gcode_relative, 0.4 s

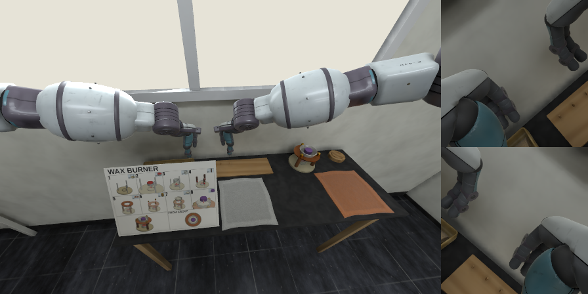R 678 -84 225, -3 0 -100, 98 18 -3, 50, tips 21 23 153, 30 93 155, 6 93 155. L 675 86 226, -2 0 -100, -98 18 2, 50, tips 21 -23 153, 30 -93 155, 6 -93 155. Base. Head -5 42. Camera 160 -7 692, 74 -6 -67, -9 -100 0

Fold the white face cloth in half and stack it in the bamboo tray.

T1 G91 G1 X0.1 Y-0.1 Z0.3 A0.0 B0.0 C0.0 S50.3
M100 (base) -4.4 -63.2 0.0
